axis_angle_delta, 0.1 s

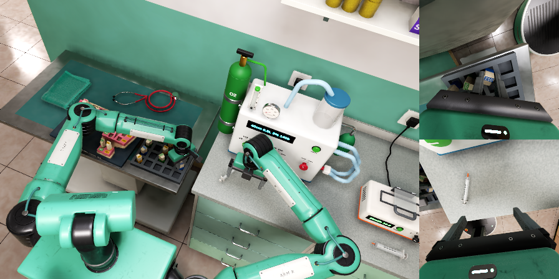R 512 -265 256, 0 0 -100, 0 -100 0, 110. L 591 16 44, -1 0 -100, -87 50 1, 23. Camera -79 -243 1248, 57 13 -81, 36 -93 11

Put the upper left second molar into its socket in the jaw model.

right position: 0.0 0.0 0.0; rotation: -0.68 -0.73 0.00 0.1
left position: 0.0 0.0 0.4; rotation: -0.75 -0.66 0.08 0.1; gripper: 1.9
